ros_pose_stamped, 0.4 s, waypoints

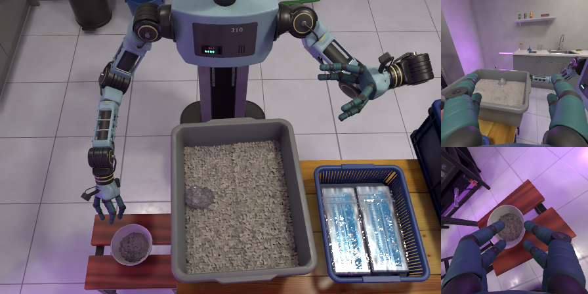R 551 -397 623, 61 3 -79, -47 -79 -39, 29, tips 19 -23 131, 19 23 131, -19 23 131, -19 -23 131. L 424 264 1137, 24 -97 -7, -97 -24 -3, 112, tips 19 66 131, 19 -66 131, -19 -66 131, -19 66 131. Camera 1027 -25 1921, -50 1 -87, 1 100 0
right_pose: {position: {x: 0.5510, y: -0.3973, z: 0.6230}, orientation: {x: -0.898, y: 0.300, z: -0.301, w: 0.117}}
right_gripper: {position: 0.0291}
right_thumb: {thumb_x: 0.0186, thumb_y: -0.0226, thumb_z: 0.1314}
right_index: {index_x: 0.0186, index_y: 0.0227, index_z: 0.1313}
right_middle: {middle_x: -0.0186, middle_y: 0.0226, middle_z: 0.1313}
right_ring: {ring_x: -0.0186, ring_y: -0.0226, ring_z: 0.1313}
left_pose: {position: {x: 0.4238, y: 0.2643, z: 1.1373}, orientation: {x: 0.570, y: -0.459, z: 0.544, w: 0.411}}
left_gripper: {position: 0.1117}
left_thumb: {thumb_x: 0.0186, thumb_y: 0.0661, thumb_z: 0.1310}
left_index: {index_x: 0.0186, index_y: -0.0662, index_z: 0.1310}
left_middle: {middle_x: -0.0186, middle_y: -0.0662, middle_z: 0.1310}
left_ring: {ring_x: -0.0186, ring_y: 0.0662, ring_z: 0.1310}

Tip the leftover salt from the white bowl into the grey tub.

right_pose: {position: {x: 0.5563, y: -0.3912, z: 0.5677}, orientation: {x: -0.894, y: 0.339, z: -0.280, w: 0.084}}
right_gripper: {position: 0.0292}
right_thumb: {thumb_x: 0.0186, thumb_y: -0.0230, thumb_z: 0.1316}
right_index: {index_x: 0.0186, index_y: 0.0226, index_z: 0.1315}
right_middle: {middle_x: -0.0186, middle_y: 0.0227, middle_z: 0.1315}
right_ring: {ring_x: -0.0186, ring_y: -0.0226, ring_z: 0.1315}
left_pose: {position: {x: 0.4237, y: 0.2643, z: 1.1373}, orientation: {x: 0.569, y: -0.460, z: 0.544, w: 0.411}}
